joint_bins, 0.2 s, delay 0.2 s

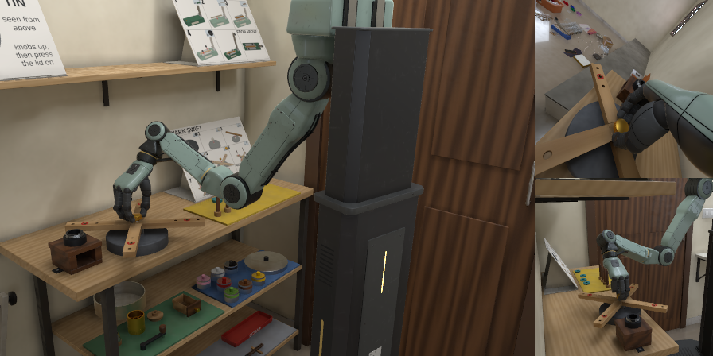R joints -20 28 89 39 -108 -70, 543 300 921, 0 0 -100, -26 96 0, 30, tips 20 28 149, 30 77 150, 8 77 150, -13 49 79. Torso joints 660. Base. Camera -822 855 1504, 75 -59 -30, -61 -79 2

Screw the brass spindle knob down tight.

126 115 150 112 148 172 20 128 137 125 127 124 127 128 124 126 128 128 127 128 128 128 128
